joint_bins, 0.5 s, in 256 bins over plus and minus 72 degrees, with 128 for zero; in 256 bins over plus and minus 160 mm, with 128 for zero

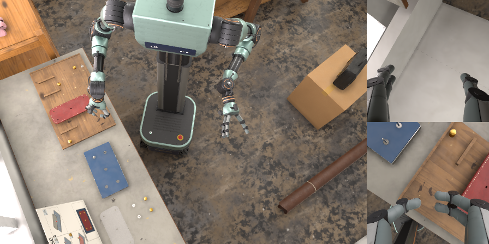R joints -27 26 115 14 -74 117, 332 -355 949, 24 -11 -96, -25 -97 5, 23, tips 0 -21 129, 12 20 131, -12 19 131. L joints -48 25 136 -58 -40 19, 387 374 1169, 90 36 -23, -43 78 -45, 126, tips 0 75 145, 12 -74 147, -12 -74 147. Torso joints 945. Base. Camera 924 102 2539, -37 1 -93, -15 99 7

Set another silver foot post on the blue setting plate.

128 127 128 127 127 128 47 128 128 128 128 128 128 128 128 128 128 130 128 128 127 130 255 128 128 128 128 128 128 128 128 128 128 101 102 104
